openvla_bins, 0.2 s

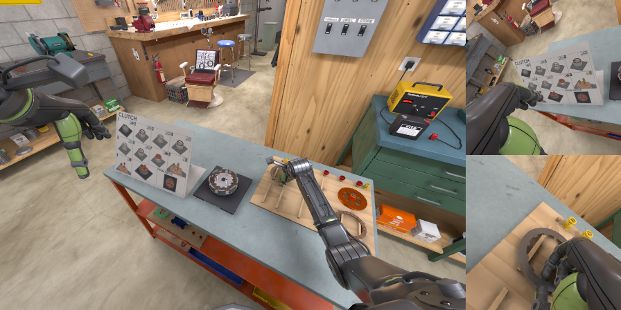R 225 125 818, -14 75 65, 34 -58 74, 3, tips 18 33 107, 19 58 108, 7 44 67, -10 40 59, -21 40 54. L -277 -8 351, 0 74 67, 22 65 -72, 96, tips 15 12 123, 21 -106 124, 4 -106 125, -13 -107 122, -28 -104 102. Base. Camera 657, 0 -74 -67

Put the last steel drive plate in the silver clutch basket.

128 127 127 128 128 128 0 128 128 128 129 127 128 128 128 127 128 128 128 128 128 127 128 128 128 128 128 128 255 128 128 128 128 128 128 128 128 128 128 128 128 128 128 128 128 128 128
